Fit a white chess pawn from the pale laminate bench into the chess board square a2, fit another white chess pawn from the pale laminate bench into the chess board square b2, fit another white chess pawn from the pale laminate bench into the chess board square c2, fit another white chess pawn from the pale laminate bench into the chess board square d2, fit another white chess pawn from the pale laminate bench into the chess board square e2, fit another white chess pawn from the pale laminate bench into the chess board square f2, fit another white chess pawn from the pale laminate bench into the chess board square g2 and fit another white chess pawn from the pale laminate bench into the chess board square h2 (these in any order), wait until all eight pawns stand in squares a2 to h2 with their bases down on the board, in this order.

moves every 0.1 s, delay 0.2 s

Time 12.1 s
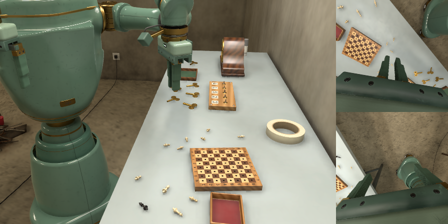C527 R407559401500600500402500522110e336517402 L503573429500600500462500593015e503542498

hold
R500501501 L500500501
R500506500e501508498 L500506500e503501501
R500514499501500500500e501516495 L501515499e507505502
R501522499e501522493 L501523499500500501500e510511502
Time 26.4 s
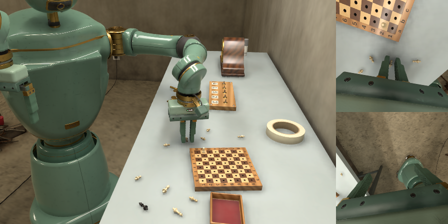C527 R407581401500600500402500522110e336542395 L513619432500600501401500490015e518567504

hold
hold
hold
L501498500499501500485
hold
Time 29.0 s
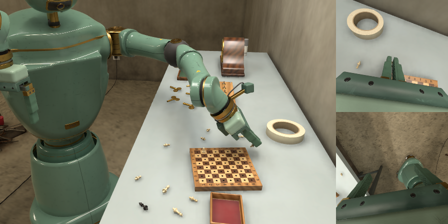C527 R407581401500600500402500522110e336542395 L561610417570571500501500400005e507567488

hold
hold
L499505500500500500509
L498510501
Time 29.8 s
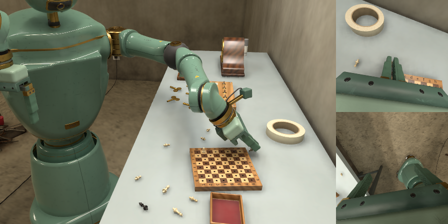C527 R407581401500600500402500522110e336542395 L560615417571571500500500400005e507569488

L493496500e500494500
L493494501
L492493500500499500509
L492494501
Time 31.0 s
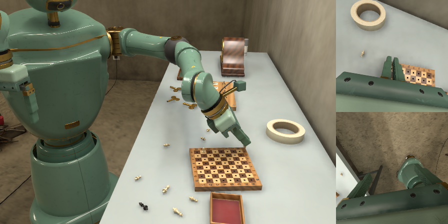C527 R407581401500600500402500522110e336542395 L553609416565576500501500400006e507564488

hold
L491499498500506502490
L480499495501515506500
L464499491502528512500
L451500487504538516500
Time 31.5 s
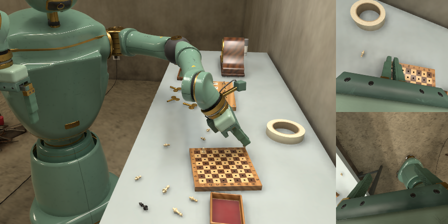C527 R407581401500600500402500522110e336542395 L551609416564577497494500400005e510564491

L449501486506539516500
L454502488507535514500
L466503491506525510500
L478503495504516506500
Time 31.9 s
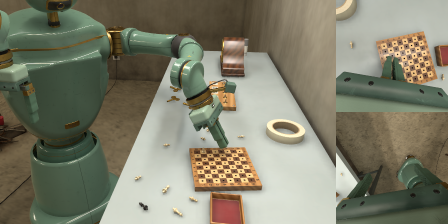C527 R407581401500600500402500522110e336542395 L532610411540589476447501415005e514565497

L489502498502508503500
hold
hold
hold
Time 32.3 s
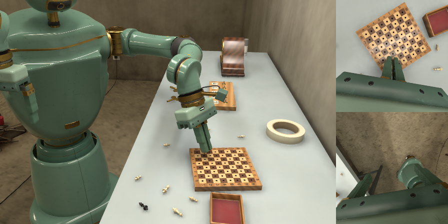C527 R407581401500600500402500522110e336542395 L524611409527592474430500428005e513566496

hold
L500501500
L500502500
L500503500
L501502500
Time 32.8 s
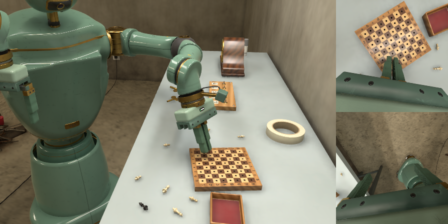C527 R407581401500600500402500522110e336542395 L524611409527593474430500428005e513566496

L501502500
L500501501
hold
hold
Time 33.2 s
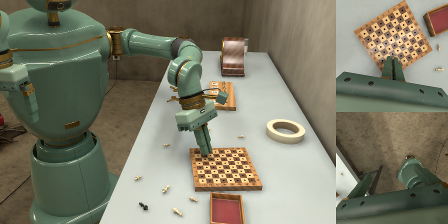C527 R407581401500600500402500522110e336542395 L525613409527592474430500428005e513567496

hold
L499501500
L499503500500500500514
L499502501500500500510
L500500501e500497501
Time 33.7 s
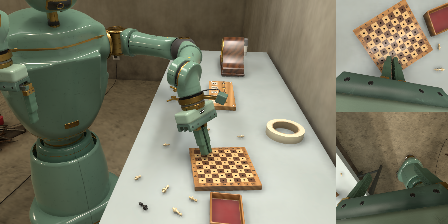C527 R407581401500600500402500522110e336542395 L524613409527592474430500428019e513567496

hold
L500498500
L499492501
L498485502500498500500
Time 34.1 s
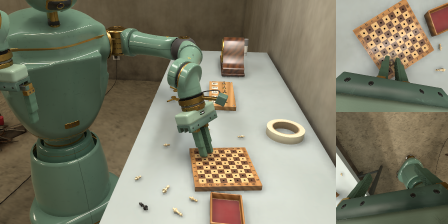C527 R407581401500600500402500522110e336542395 L524614409527592474430500428015e513566496

L493481507502489502500
L485484512504479505500
L476490518505467510500
L470498524505457513500
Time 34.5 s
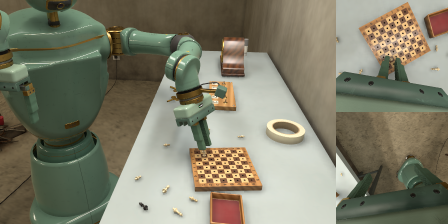C527 R407581401500600500402500522110e336542395 L520607412527595483447500415015e512561495

L467506528504451515500
L465512528502451515500
L468514526500457514500
L473513521499464512500
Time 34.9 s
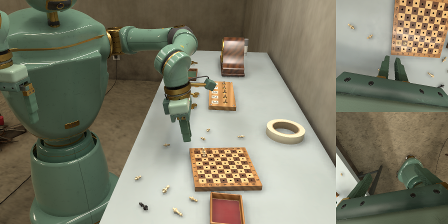C527 R407581401500600500402500522110e336542395 L508609422514599499504499400015e511555495

L481511515498474509500
L488508510499484506500
L494504505499492503500
hold
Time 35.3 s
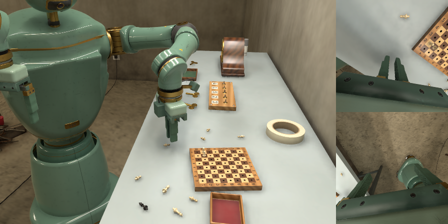C527 R407581401500600500402500522110e336542395 L500614428501600500542500409015e514555500

hold
L499504501501502500500
L500510502501504500500
L500512502
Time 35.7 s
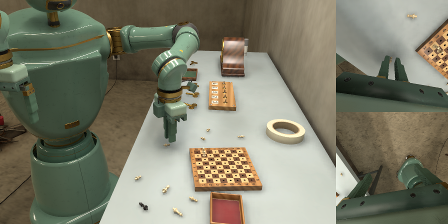C527 R407581401500600500402500522110e336542395 L500615429500600500544500410015e515555500

L500510501
L500506501500501500500
L500503500
hold
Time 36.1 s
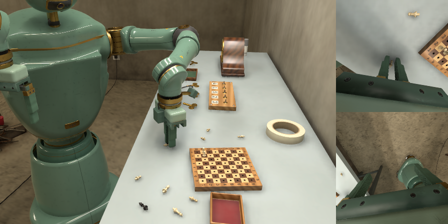C527 R407581401500600500402500522110e336542395 L500619429500600501541500409015e515558500

L499500500
L499500501
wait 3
L500499501500500500485
hold
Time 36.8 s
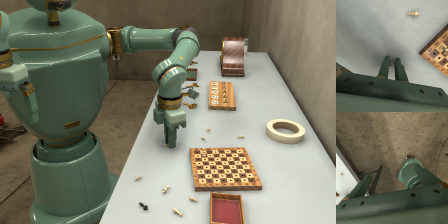C527 R407581401500600500402500522110e336542395 L500620429500600500541500409015e515558500

hold
hold
L500497500
L500491500
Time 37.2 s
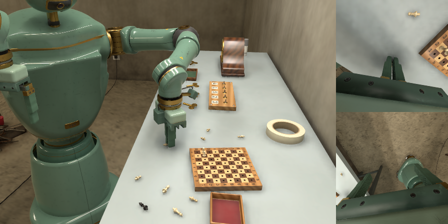C527 R407581401500600500402500522110e336542395 L500620429500600500541500409005e515558500

L503484500500501499500
L514477498502503495500
L528474495504505491500
L545477491506508485500
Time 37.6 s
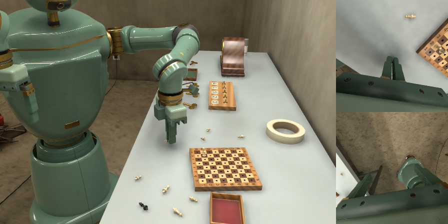C527 R407581401500600500402500522110e336542395 L504612428505600502538500408005e514555500

L558482489507511479500
L565489488507513476500
L566494488506513475500
L567500488505513475500
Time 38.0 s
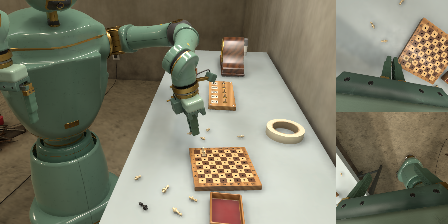C527 R407581401500600500402500522110e336542395 L528606423533594508523501403005e509553493

L565504488504513475500
L557508489502512477500
L547508490501511480500
L534507493500508486500
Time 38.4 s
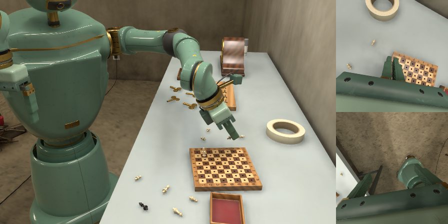C527 R407581401500600500402500522110e336542395 L551608419559580506509501400005e506560487

L521506496500505491500
L510504498
hold
hold
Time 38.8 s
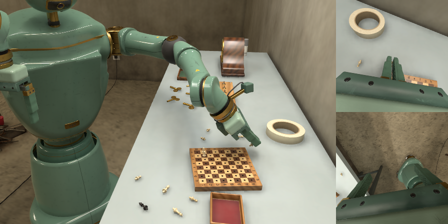C527 R407581401500600500402500522110e336542395 L561611416570571501501501400005e505564486

hold
L500499501
hold
L499500501500500500509
L498505501
L497510501e500500501
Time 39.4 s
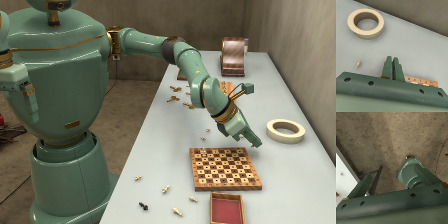C527 R407581401500600500402500522110e336542395 L561611416571571501501500400005e505564486

L497510501500500500509
L496507501
L495503501
L494499501
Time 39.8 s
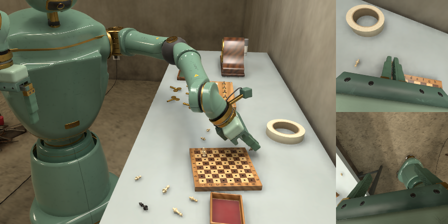C527 R407581401500600500402500522110e336542395 L560614417571571501501500400005e506564486

L493496500
L493494500
L492494500500500500509
L493494501
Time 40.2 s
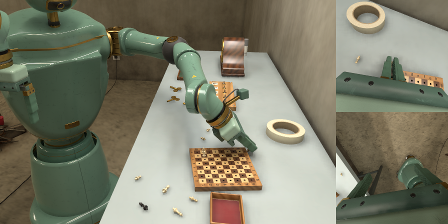C527 R407581401500600500402500522110e336542395 L558614417571571501501500400006e506563487

L492494501500500501500
L492493500500500502500
L493492500499500504500
L495492500499500506500
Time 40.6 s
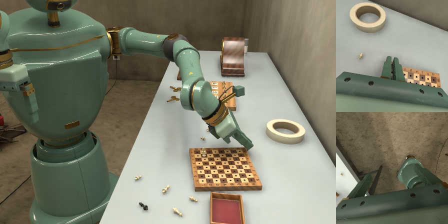C527 R407581401500600500402500522110e336542395 L555612417570571501501500400006e507561488

L498494501
hold
L499499500
hold
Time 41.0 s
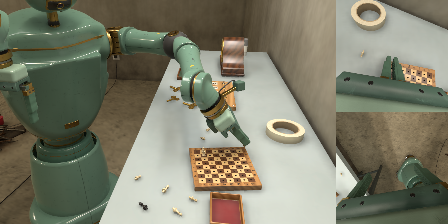C527 R407581401500600500402500522110e336542395 L553609417566575500501500400006e507560488

hold
hold
L492499497500507503490
L481498492501515506500
L465498486503528511500
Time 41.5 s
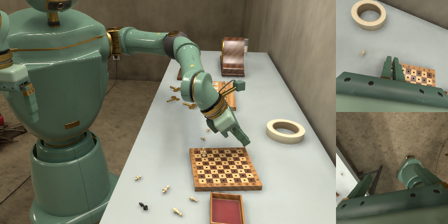C527 R407581401500600500402500522110e336542395 L553610416566576500500500400006e508560489

L451500480504538515500
L449502479505539516500
L454503481506535513500
L467504487505525509500
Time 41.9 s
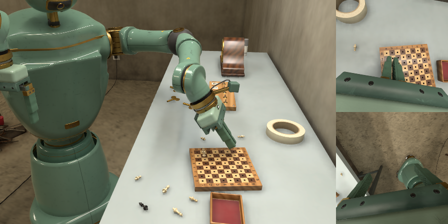C527 R407581401500600500402500522110e336542395 L536609410547585479458501409005e512559494

L479504492504516506500
L490502497502508503500
hold
hold
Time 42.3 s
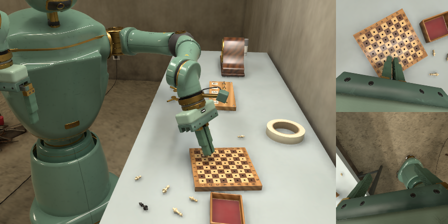C527 R407581401500600500402500522110e336542395 L524611405529592472431500428005e511561493

hold
hold
L500501500
L500502500
L500502500
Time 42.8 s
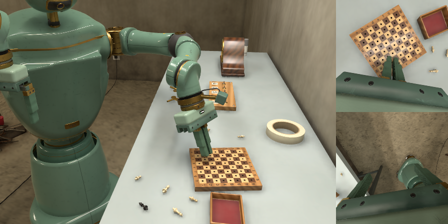C527 R407581401500600500402500522110e336542395 L524611405528592472430500429005e511562493

L500502500
L500502500
hold
hold
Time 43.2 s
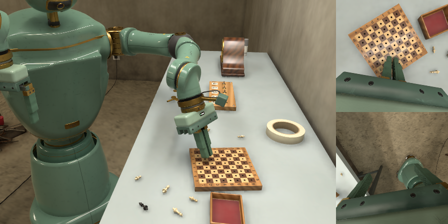C527 R407581401500600500402500522110e336542395 L524613404528592472430500429005e511562493

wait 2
L499502501
L499504501500500500514
L500503501500500500510
hold
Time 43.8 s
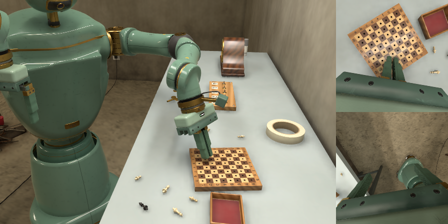C527 R407581401500600500402500522110e336542395 L524613405528592472430500429005e511563493

hold
L499498500
L500491500500499500500e498492498
L500484502500498500500
